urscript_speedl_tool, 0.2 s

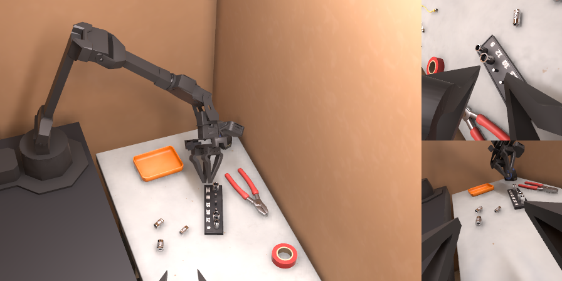R -18 1299 883, -2 10 99, 100 -7 3, 66. L 38 1323 1196, 11 70 -70, -51 65 57, 26. Camera 2215, 2 70 71, 100 -3 0

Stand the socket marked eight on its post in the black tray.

speedl(in_tool([0.000, 0.000, 0.000, 0.00, 0.00, 0.00]), a=5) # right
rq_move(0) # right
speedl(in_tool([0.058, -0.037, 0.013, -0.13, 0.29, 1.83]), a=5) # left
rq_move(154) # left
